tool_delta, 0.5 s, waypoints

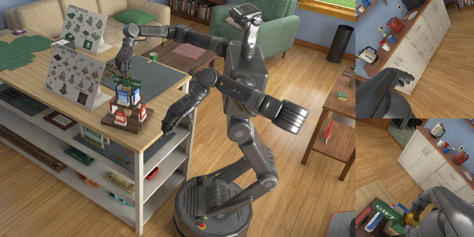R -212 876 1532, 0 100 0, -27 0 -96, 24, tips 16 27 124, 23 66 125, 6 66 125, -10 40 63, -21 39 57. L 53 768 972, 0 100 0, 89 0 45, 96, tips 15 12 123, 21 -106 124, 4 -106 125, -13 -107 122, -28 -104 102. Base. Camera 1183, 4 60 80, 100 -7 0

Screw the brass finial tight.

R500499500501500591486t500508498i500497499m500495498r500500495l500501496 L500501500500500500500 B500500500
